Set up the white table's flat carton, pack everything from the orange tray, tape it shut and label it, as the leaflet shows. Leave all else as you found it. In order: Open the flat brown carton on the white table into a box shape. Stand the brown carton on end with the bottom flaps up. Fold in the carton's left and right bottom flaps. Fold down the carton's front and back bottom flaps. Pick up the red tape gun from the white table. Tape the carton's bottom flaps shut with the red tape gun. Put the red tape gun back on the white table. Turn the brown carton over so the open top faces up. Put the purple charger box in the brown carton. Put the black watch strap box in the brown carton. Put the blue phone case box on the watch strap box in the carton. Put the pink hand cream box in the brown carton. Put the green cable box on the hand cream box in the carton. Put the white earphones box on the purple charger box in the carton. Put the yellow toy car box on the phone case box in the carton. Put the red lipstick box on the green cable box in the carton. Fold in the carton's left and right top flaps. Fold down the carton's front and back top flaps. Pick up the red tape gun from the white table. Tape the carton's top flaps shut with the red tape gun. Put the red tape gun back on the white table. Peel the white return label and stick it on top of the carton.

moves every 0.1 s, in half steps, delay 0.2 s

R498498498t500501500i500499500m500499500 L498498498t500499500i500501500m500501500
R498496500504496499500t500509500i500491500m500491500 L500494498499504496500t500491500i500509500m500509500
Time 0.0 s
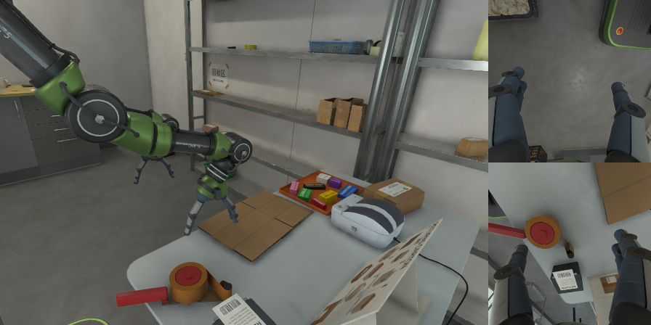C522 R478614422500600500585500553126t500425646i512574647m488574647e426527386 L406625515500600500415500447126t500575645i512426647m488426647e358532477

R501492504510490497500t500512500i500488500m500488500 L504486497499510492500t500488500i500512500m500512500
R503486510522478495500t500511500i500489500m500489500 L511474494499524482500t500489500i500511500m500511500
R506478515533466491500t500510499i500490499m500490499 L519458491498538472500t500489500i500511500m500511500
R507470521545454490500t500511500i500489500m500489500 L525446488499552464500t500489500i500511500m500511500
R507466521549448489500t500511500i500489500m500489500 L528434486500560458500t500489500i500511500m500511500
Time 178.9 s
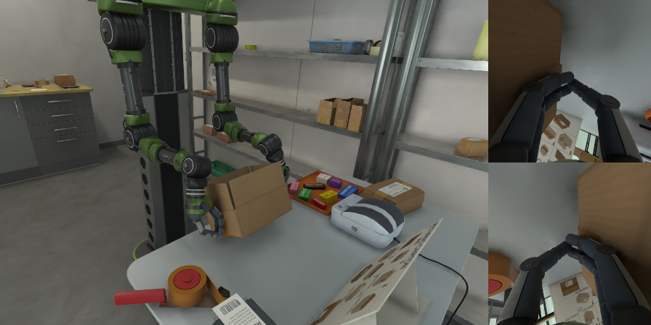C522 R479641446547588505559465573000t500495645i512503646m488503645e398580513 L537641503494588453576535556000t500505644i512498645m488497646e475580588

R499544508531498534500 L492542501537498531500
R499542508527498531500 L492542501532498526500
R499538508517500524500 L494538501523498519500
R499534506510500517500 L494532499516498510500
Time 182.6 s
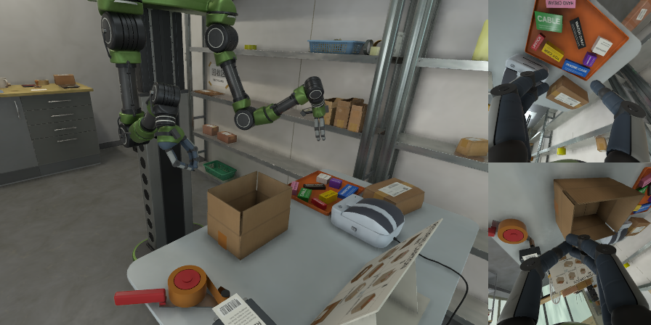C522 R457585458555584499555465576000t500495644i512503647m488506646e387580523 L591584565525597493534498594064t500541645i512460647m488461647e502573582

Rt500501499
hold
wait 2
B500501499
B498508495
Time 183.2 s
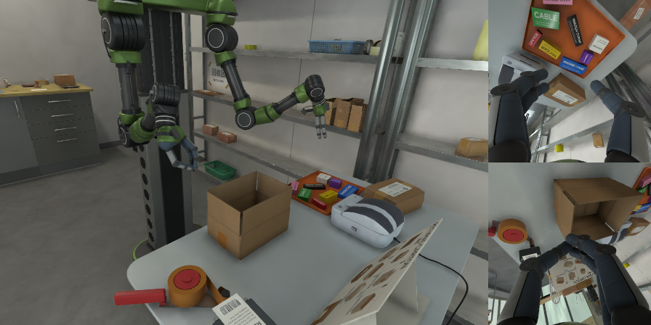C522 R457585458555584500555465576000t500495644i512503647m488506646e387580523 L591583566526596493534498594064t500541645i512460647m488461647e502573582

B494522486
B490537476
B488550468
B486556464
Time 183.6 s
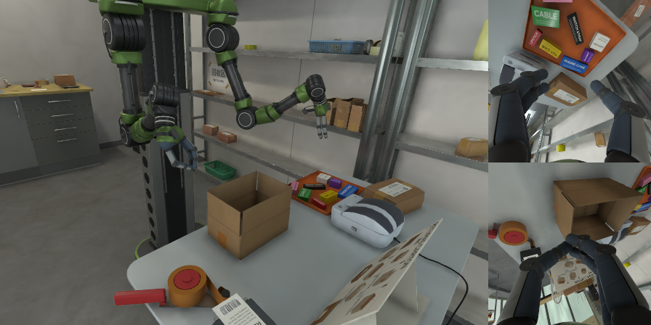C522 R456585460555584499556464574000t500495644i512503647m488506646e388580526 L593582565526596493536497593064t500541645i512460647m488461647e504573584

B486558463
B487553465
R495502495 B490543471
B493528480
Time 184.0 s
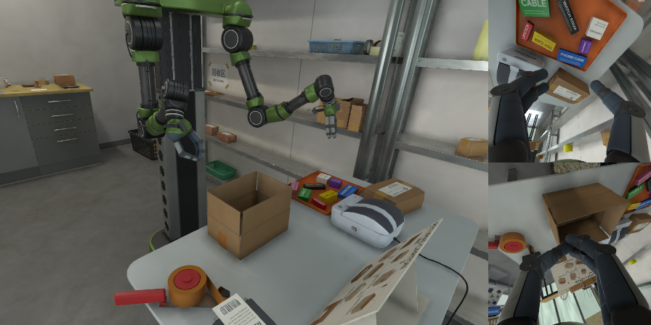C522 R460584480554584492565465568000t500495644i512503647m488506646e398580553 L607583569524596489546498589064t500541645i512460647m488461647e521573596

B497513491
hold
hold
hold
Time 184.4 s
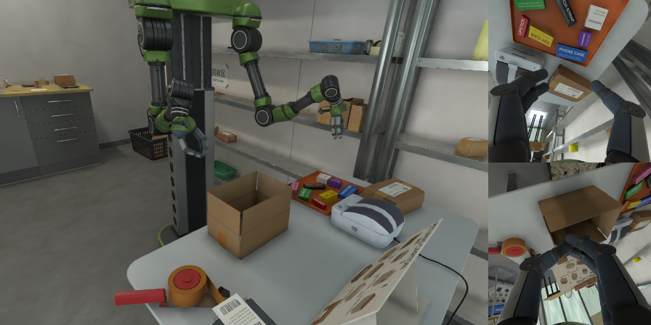C522 R460585485554584490567465565000t500495644i512503647m488506646e402580561 L611583568524596489550498587064t500541645i512460647m488461647e526573599

hold
hold
hold
hold
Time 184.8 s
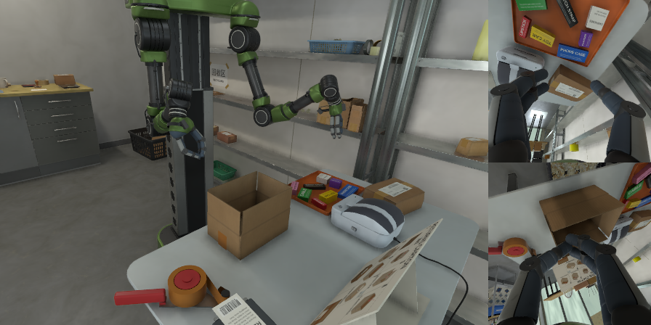C522 R460585484554584490567465565000t500495644i512503647m488506646e401580560 L610583567524596489550498587064t500541645i512460647m488461647e526573599

hold
hold
R498502500 L498500500
R498512502e500514500 L498512502e500514500
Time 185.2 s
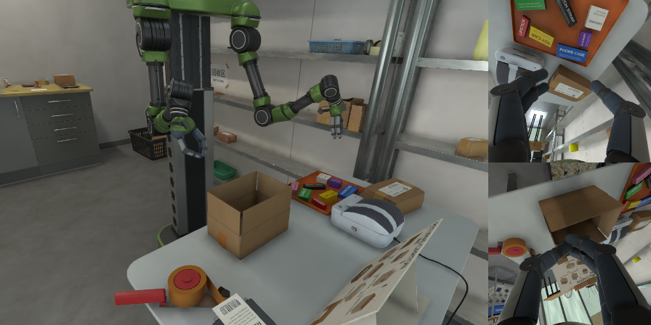C522 R460585485554584490567465565000t500495644i512503647m488506646e401580561 L611583568524596489550498587064t500541645i512460647m488461647e526573599

R498530502e500530498 L498530502e500530500
R498548502e500546500 L498548502e498548500
R498564500e497554505 L498564500e496556503
R498566500e497556505 L498566500e496558503
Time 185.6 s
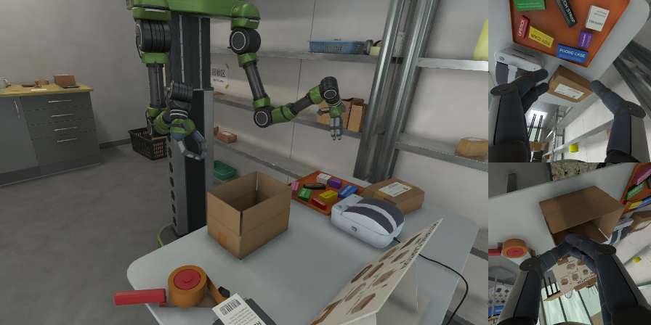C522 R460588485554584490567465565000t500495644i512503647m488506646e401584561 L611587568524596489550498587064t500541645i512460647m488461647e526576599

R498562500e498556502 L498562500e498558500
R498558502e500556500 L498556502e500556500
R498554502e502556498 L498552502e502556500
R498554502e502556498 L498552502e502556500
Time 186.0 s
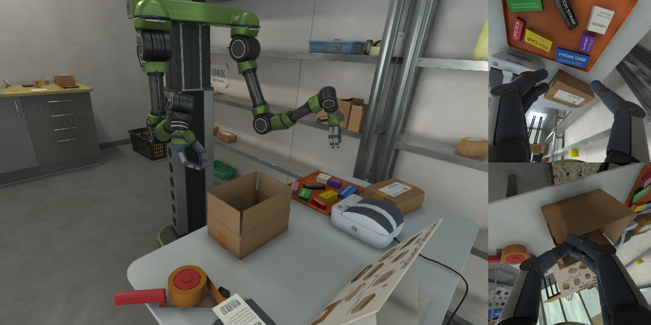C522 R460597484554584490567465565000t500495644i512503647m488506646e401590562 L611596567524596489550498587064t500541645i512460647m488461647e525583600

R498554500e502556498 L498552502e502556498
R498548500e503556493 L498546500e504554497
R498534500e507548491 L498534500e505546495
hold
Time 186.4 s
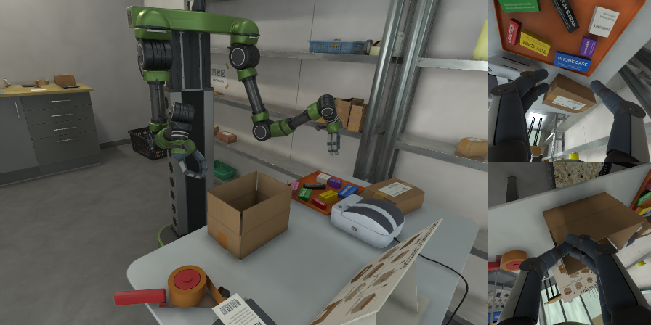C522 R460607484554584490567465565000t500495644i512503647m488506646e401601561 L611606568524596489550498587064t500541645i512460647m488461647e525594600

hold
hold
hold
R495494491 L501510506
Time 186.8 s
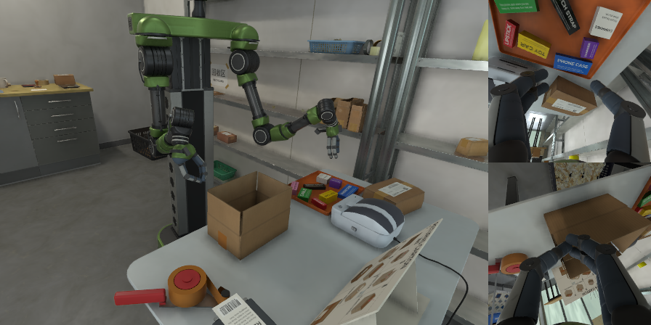C522 R460609484554584490567465565000t500495644i512503647m488506646e401605560 L611608567524596489550498587064t500541645i512460647m488461647e526598599

R490486475498500498500 L508524511500502502500t500495500i500504500m500504500
R482470446493500497500 L517550520501502504500t500498500i500502500m500501500
R475456423491500495500 L526574529503504506500t500493499i500505499m500505499
R468446404489500495500 L533596536503506508500t500501500i500500499m500499500
R466444400489500495500 L538610541503506510500i500499500m500499500
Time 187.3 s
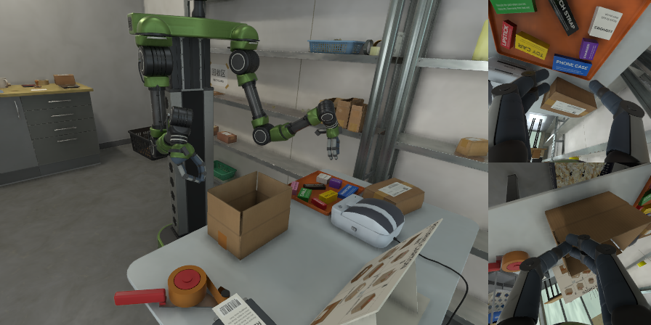C522 R458607480554583489567465566000t500495644i512503647m488506646e404605556 L612612569523597489550498586059t500538645i512462647m488462647e525598601

R470452413 L538612543501506510500
R477464437493500497500 L536606539501506508500
R487478463 L529582532501504506500
L519558524
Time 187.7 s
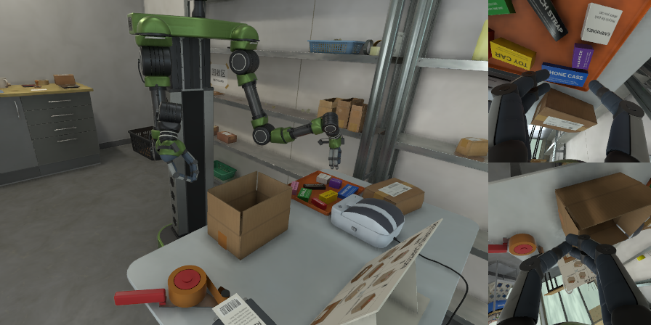C522 R454599465556581485566467568000t500495644i512503647m488506646e409604544 L618629575517598490553499585060t500539645i512462647m488462647e526599604

L510532515
hold
hold
hold
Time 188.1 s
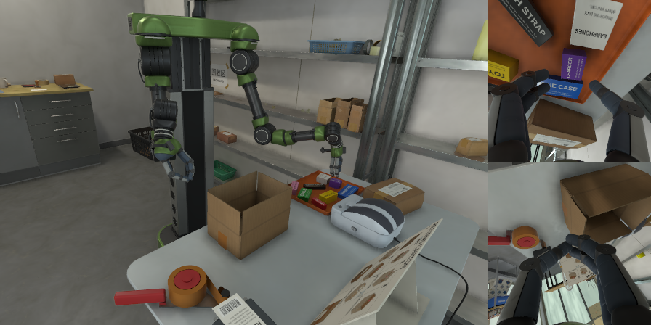C522 R453597461557581484565467568000t500495644i512503647m488506646e409604542 L622639579514598490554500584060t500539645i512461647m488462647e526599605

hold
L498508502
L498518502500502500500
L499540504
L499554506
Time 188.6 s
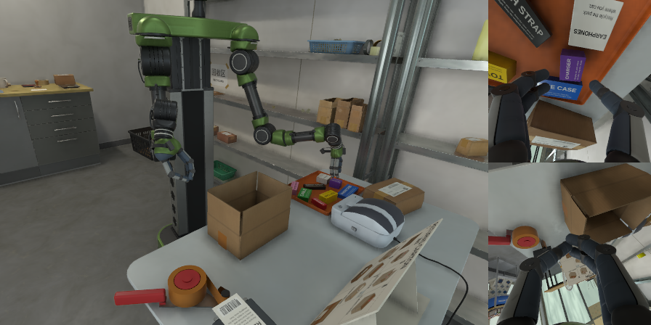C522 R453597461557581484565467568000t500495644i512503647m488506646e409604542 L622640579515598490554500584060t500539645i512461647m488462647e526599605

L499560506500502500500
L499554504
L498542502
L498528500
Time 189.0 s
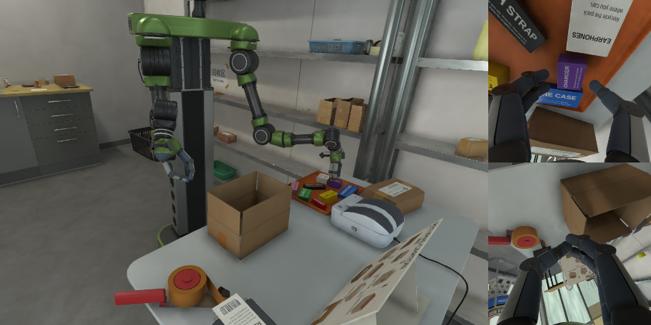C522 R453597461557581484565467568000t500495644i512503647m488506646e409604542 L622648580514598490555500583060t500539645i512461647m488462647e525599606

L498516500
hold
hold
Lt500496500i500504500m500504500
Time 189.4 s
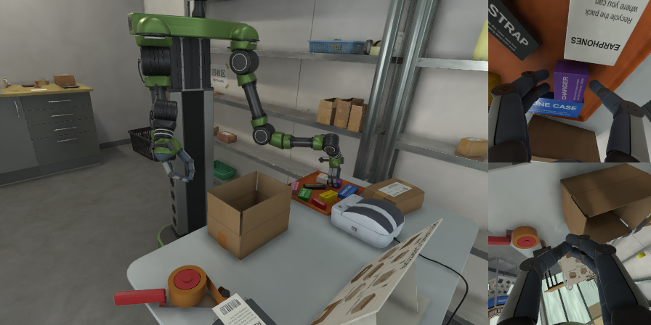C522 R453597461557581484565467568000t500495644i512503647m488506646e409604542 L622653580514598490556500583060t500539645i512461647m488462647e525599606

Lt500488500i500512500m500512500
Lt500488500i500512500m500512500
Lt500488500i500512500m500512500
Lt500499500i500500499m500500499
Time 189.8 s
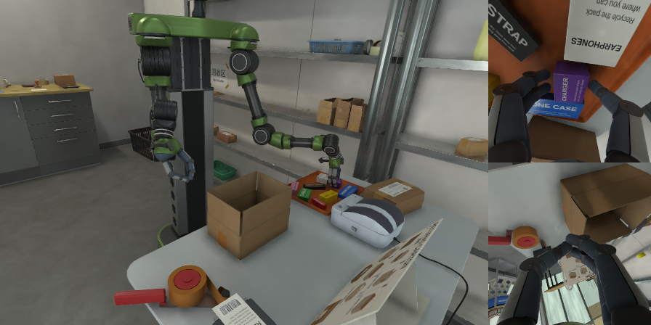C522 R453597461557581484565467568000t500495644i512503647m488506646e409604542 L622653580514598490556500583047t500533646i512468647m488468647e525599606

Lt500497499i500501499m500502499
Lt500493497i500504498m500505498
Lt500492498i500506499
Lt500492498i500507499m500508499
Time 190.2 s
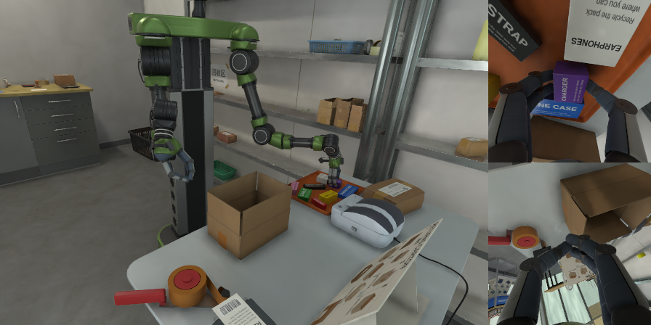C522 R453597461557581484565467568000t500495644i512503647m488506646e409604542 L622653580514598490556500583042t500530646i512470647m488471647e525599606

hold
Li500507499
hold
hold
L498486502
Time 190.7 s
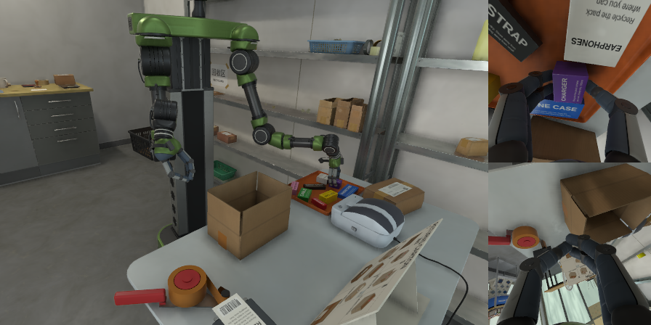C522 R453597461557581484565467568000t500495644i512503647m488506646e409604542 L622653580514598490556500583040t500528645i512471647m488472647e525599606

L498470502
L498444500
L495422497498498498500
L481410480489494495500
L460408463479486493500
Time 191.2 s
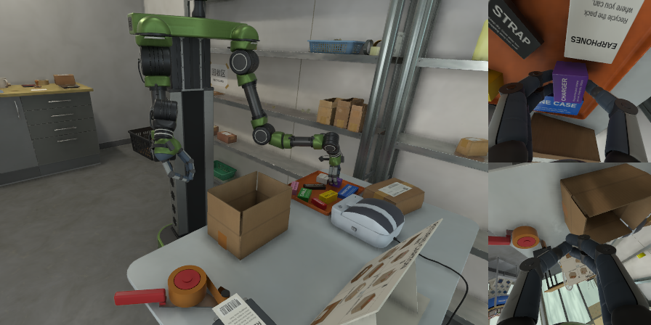C522 R453597461557581484565467568000t500495644i512503647m488506646e409604542 L622648580514598490556500583040t500528645i512471647m488472647e525599606

L435416439466476491500
L416422419454468486500
L402428405445464485500
Rt500502500 L397430397441460486500
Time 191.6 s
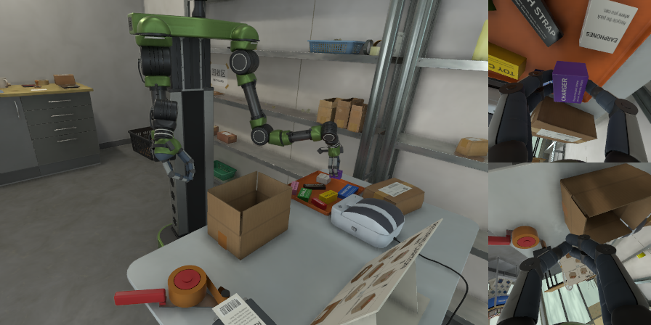C522 R453597461557581484565467568000t500495644i512503647m488506646e409604542 L616634573520596480549508587040t500528645i512471647m488472647e520601607

L394432396442458488500
L396434395440456490500
L397438397439454495500
Ri500498499 L399440397437452499500
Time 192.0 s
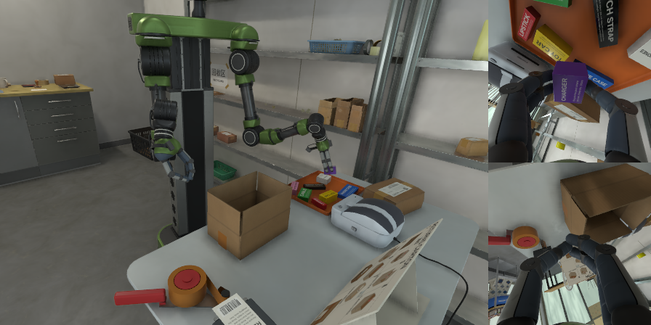C522 R453597461557581484565467568000t500495644i512503647m488506646e409604542 L602625559532586460533529590040t500528645i512471647m488472647e511603609

L399442397438450505500
Rt500501499 L401444397439448509500
L401446399439446515500
L399450401442446518500
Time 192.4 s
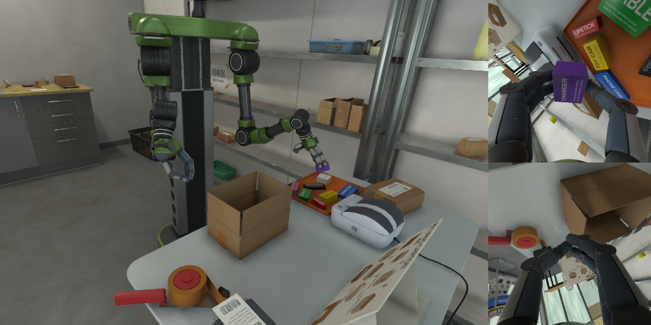C522 R453597461557581484565467568000t500496645i512503647m488506646e409604542 L585614540548567444509560579040t500528645i512471647m488472647e502605612

L399454403445444524500
L398458407447444528500
L398462409450444533500
L397466414452444535500
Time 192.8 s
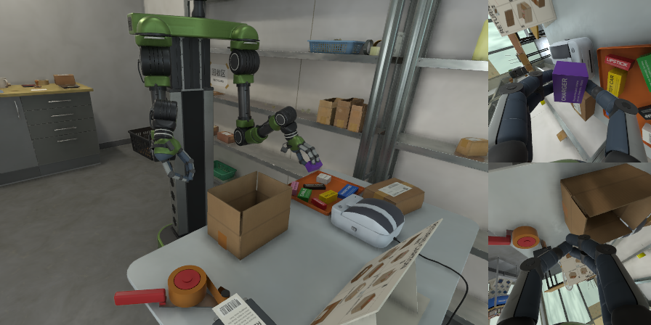C522 R453597461557581484565467568000t500495644i512503646m488506646e409604542 L570605524560554442481581556040t500528645i512471647m488472647e500605610

L395470416457444540500
L394474420462444544500
L392478422467444549500
L393482426471444551500
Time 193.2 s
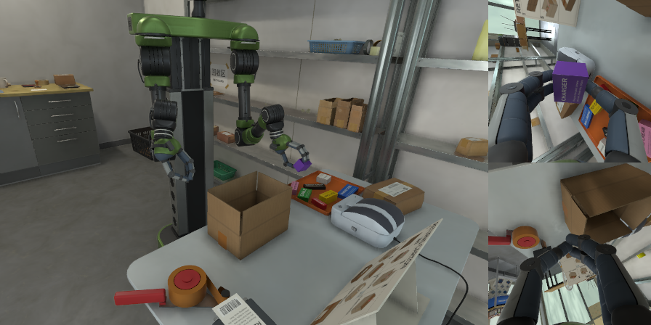C522 R453597461557581484565467568000t500495644i512503646m488506646e409604542 L554600510568553448453585524040t500528645i512471647m488472647e501603602

L391486429475444554500
L391490433480444557500
L390492435486446561500
L388494439491446562500
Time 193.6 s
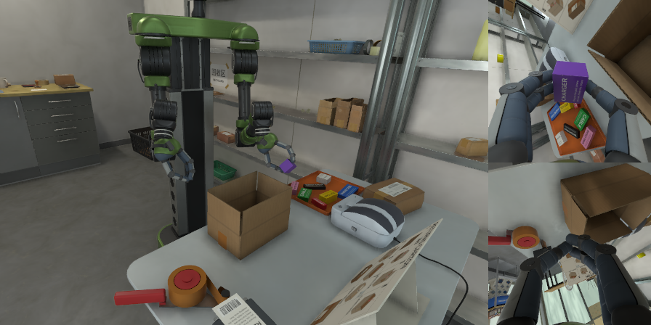C522 R453597461557581484565467568000t500495644i512503646m488506646e409604542 L537598499566564460429570493040t500528645i512471647m488472647e500600589

L389496443497448563500
L389500447503450564500
L394502450509450563500
L399504454515452565500
